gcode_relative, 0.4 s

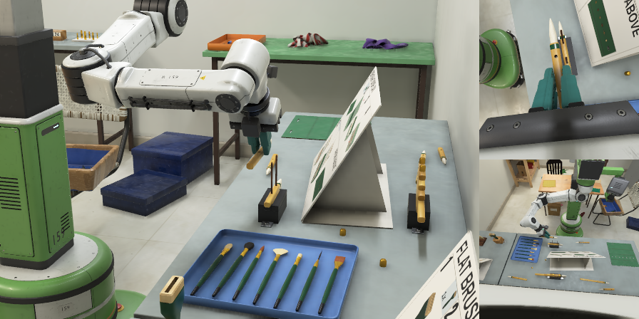R 647 -276 972, 1 53 -85, 100 -2 0, 13. Base. Camera 932 -1523 1373, -24 92 -32, 97 25 -1

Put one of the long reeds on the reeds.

G91 G1 X-0.5 Y-0.4 Z-8.1 A0.4 B0.0 C1.0 S0.0
